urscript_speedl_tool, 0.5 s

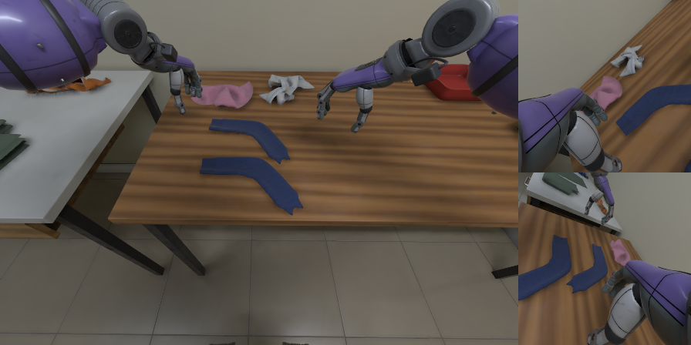R 181 285 380, 0 100 0, -78 0 63, 65, tips 15 7 124, 21 86 126, 4 87 125, -13 88 121. L -181 294 473, 0 100 0, -28 0 -96, 63, tips 15 -8 125, 21 -86 126, 4 -86 125, -12 -86 122. Base. Head 0 52. Camera 436, 0 78 62, 100 0 0

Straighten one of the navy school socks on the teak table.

speedl(in_tool([0.034, 0.065, 0.027, 0.00, 0.00, -0.63]), a=5) # right
rq_move(70) # right
set_thumb([0.000, -0.002, 0.000]) # right
set_index([0.000, 0.005, 0.000]) # right
set_middle([0.000, 0.004, 0.000]) # right
set_ring([0.000, 0.004, 0.000]) # right
speedl(in_tool([0.047, -0.077, 0.035, 0.00, 0.00, -0.10]), a=5) # left
rq_move(83) # left
set_thumb([0.000, 0.002, 0.000]) # left
set_index([0.000, -0.002, 0.000]) # left
set_middle([0.000, -0.002, 0.000]) # left
set_ring([0.000, -0.002, 0.000]) # left
set_base([0.000, 0.000, 0.000])
set_head([0.00, 0.00])
